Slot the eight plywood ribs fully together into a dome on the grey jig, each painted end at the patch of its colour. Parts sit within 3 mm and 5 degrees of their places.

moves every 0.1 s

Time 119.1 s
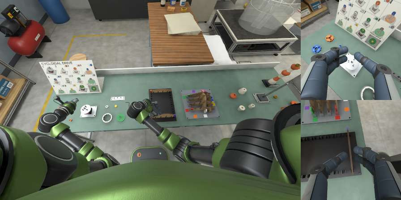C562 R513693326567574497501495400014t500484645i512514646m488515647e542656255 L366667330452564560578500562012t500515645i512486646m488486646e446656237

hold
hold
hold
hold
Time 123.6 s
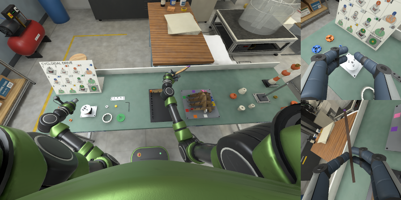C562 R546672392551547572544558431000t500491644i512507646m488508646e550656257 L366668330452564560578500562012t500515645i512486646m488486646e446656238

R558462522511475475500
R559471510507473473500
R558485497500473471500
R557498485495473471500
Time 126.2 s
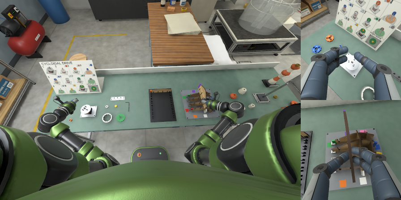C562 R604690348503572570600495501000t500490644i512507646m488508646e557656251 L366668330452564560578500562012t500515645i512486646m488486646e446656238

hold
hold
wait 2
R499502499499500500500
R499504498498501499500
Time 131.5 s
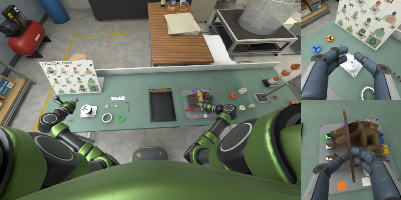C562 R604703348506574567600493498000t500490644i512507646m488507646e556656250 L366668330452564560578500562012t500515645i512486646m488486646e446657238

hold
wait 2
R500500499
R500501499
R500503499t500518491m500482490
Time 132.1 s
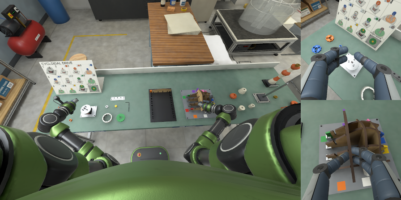C562 R604704348506574567600493498000t500490644i512507646m488507646e556656250 L366668330452564560578500562012t500515645i512486646m488486646e446657238

R500504499
R501504499
hold
R501502499
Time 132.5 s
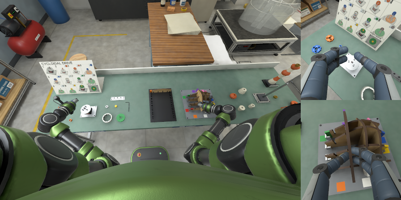C562 R604705348506574567600493498000t500490644i512507646m488507645e556656250 L366668330452564560578500562012t500515645i512486646m488486646e446656238

hold
R501502499
R500503499
R500504499
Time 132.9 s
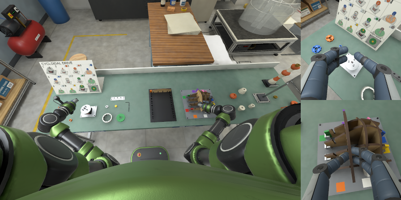C562 R604706348506574567600493498000t500490644i512507646m488507645e557656251 L366668330452564560578500562012t500515645i512486646m488486646e446657238

R500504498
R500503498
hold
hold
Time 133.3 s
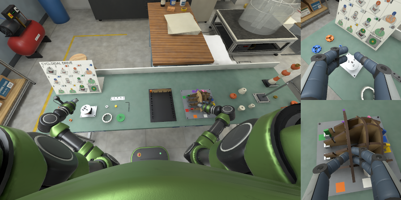C562 R604707348506574567600493498000t500490644i512507646m488507645e557656250 L366668330452564560578500562012t500515645i512486646m488486646e446656238

hold
R500502499
R500504500
R500506500
R500507500
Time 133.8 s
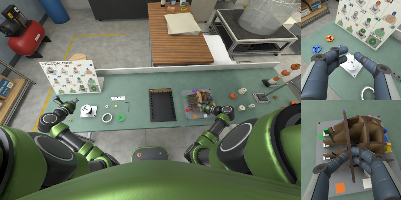C562 R604709348506574567600493498000t500490644i512507646m488507645e557656251 L366668330452564560578500562012t500515645i512486646m488486646e446657238

R500507499
R499507499
R499507499
R499507499
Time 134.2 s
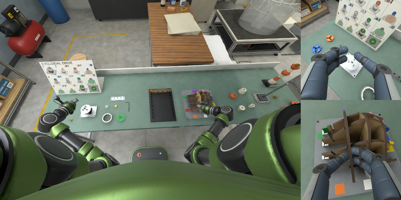C562 R604711348506574567600493498000t500490644i512507646m488507645e557656251 L366668330452564560578500562012t500515645i512486646m488486646e446657238

R500507498
R500506498
hold
R500502499
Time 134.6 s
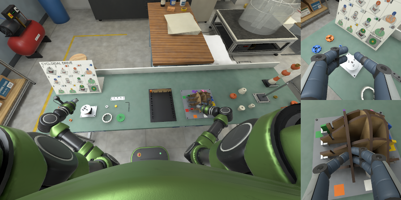C562 R604713348506574567600493498000t500490644i512507646m488507645e557656251 L366668330452564560578500562012t500515645i512486646m488486646e446656238

hold
R500500499
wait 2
Rt500510496i500490495m500491496
Rt500501500i500499500m500499500
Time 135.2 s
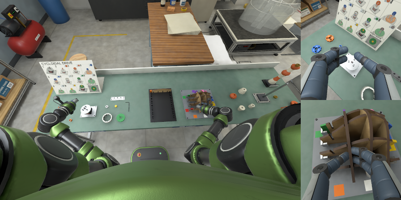C562 R604713348506574567600493498001t500490644i512507646m488508646e557656251 L366668330452564560578500562012t500515645i512486646m488486646e446656238

Rt500499500i500501500m500501500
Rt500497500i500503500m500502500
Rm500503499
hold
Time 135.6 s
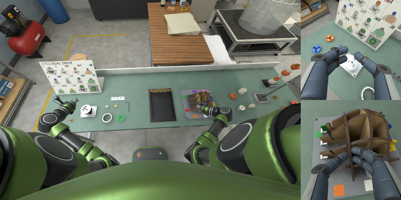C562 R604713348506574567600493498006t500487645i512510646m488510646e557656251 L366668330452564560578500562012t500515645i512486646m488486646e446657238

Ri500501500
Rt500499500i500504500m500503501
hold
Rt500498501m500503501
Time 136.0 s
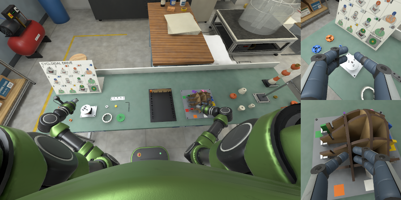C562 R604713348506574567600493498010t500486645i512513646m488513646e557656251 L366668330452564560578500562012t500515645i512486646m488486646e446657238

hold
hold
R500496499
R500491499
R500482500
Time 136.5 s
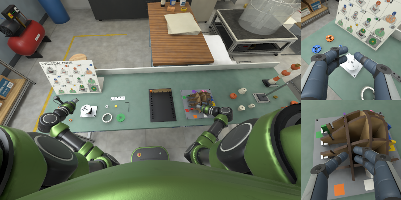C562 R604712348506574567600493498013t500485645i512514646m488514646e557656251 L366668330452564560578500562012t500515645i512486646m488486646e446657238

R499473502
R496466509
R492462519
R489469527
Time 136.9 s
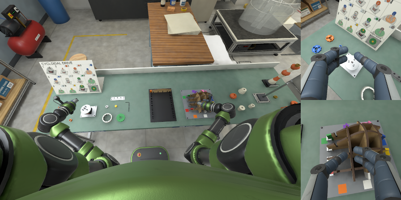C562 R603703350507574567600493498013t500484645i512514646m488514646e557656251 L366668330452564560578500562012t500515645i512486646m488486646e446657238

R488483530
R490499525
R494511516
R497515507
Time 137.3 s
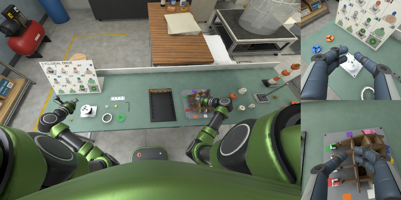C562 R600701359507574567600493498013t500484645i512514646m488514646e559656254 L366668330452564560578500562012t500515645i512486646m488486646e446656238

R499513502
R499509500
R500506499
hold
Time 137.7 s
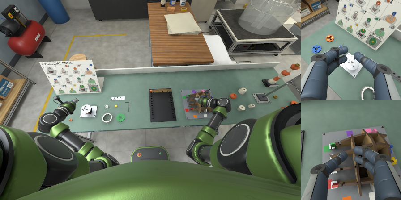C562 R600704360507574567600493498012t500484645i512514646m488514646e560656255 L366668330452564560578500562012t500515645i512486646m488486646e446657238

Rm500501501
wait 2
R501496501m500502502
R501488503502499499500
R503479510505496494500m500503502
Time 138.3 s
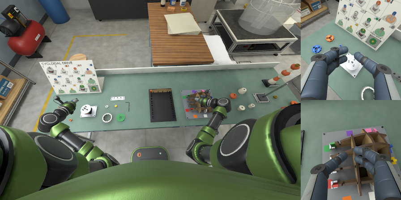C562 R600703360507574567600493498013t500484645i512514646m488515647e560656255 L366668330452564560578500562012t500515645i512486646m488486646e446657238

R503472518508492488500m500501500
R499474527510486480500m500499499
R493479534512481475500
R486487539512476471500
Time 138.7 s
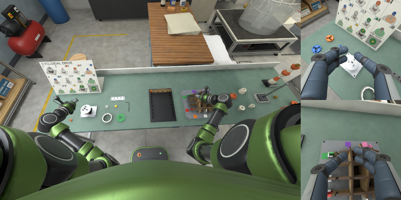C562 R600696366510567573598479506013t500484645i512514646m488515647e561656257 L366668330452564560578500562012t500515645i512486646m488486646e446656238

R480491541512473469500
R476493541511470469500
R471494539510469469500
R467495537510468470500
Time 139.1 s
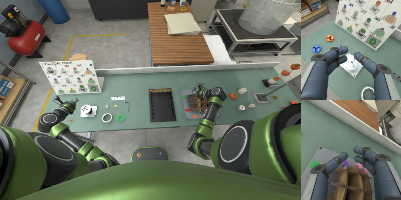C562 R593693380506553584577444530013t500484645i512514646m488515646e562655263 L366668330452564560578500562012t500515645i512486646m488486646e446656238

R464496534510468470500
R461497532509467471500
R458498529509467472500
R456499527508466472500
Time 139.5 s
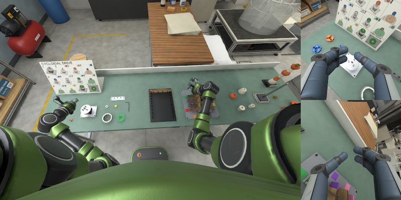C562 R582692391491545589542421544013t500484645i512514646m488515646e562653269 L366668330452564560578500562012t500515645i512486646m488486646e446656238

R454500523508466473500
R453501520507466473500
R452503517507465473500
R452504514506465473500
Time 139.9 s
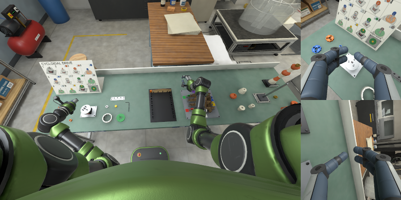C562 R567692398471543585501411545013t500484645i512514646m488515646e561652275 L366668330452564560578500562012t500515645i512486646m488486646e446656237

R452506512506464474500
R452507509505464474500
R453508506505464474500
R454509503504464474500
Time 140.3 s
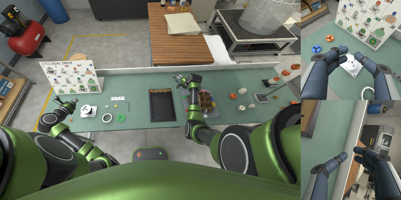C562 R551695401453549573460414532013t500484645i512514646m488515646e558650281 L366668330452564560578500562012t500515645i512486646m488486646e446656237

R455510501504463474500
R457511498503463474500
R458511497503463474500
R461511495502463474500
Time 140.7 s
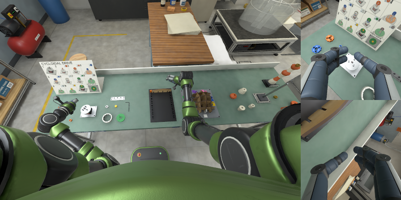C562 R538699401443562554430429507013t500484645i512514646m488515646e554648285 L366668330452564560578500562012t500515645i512486646m488486646e446656237

R463511494502463474500
R466511493501463473500
R468511492501463473500
R471509492501463473500
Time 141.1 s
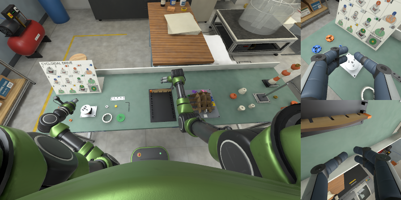C562 R526703399446577533416452475013t500484645i512514646m488515646e549646290 L366668329452564560578500562012t500515645i512486646m488486646e446656237

R473509491500464473500
R475506492500464473500
R477506492500464472500
R479503493500464472500
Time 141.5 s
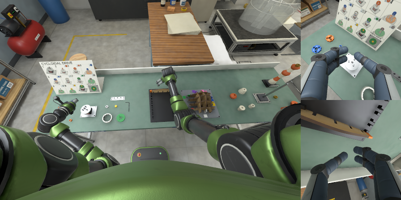C562 R519706396461591514422476442013t500484645i512514646m488515646e544643293 L366668329452564560578500562012t500515645i512486646m488486646e446656237

R481501494500464472500
R482499495499464471500
R483496497499465471500
R484494498499465470500
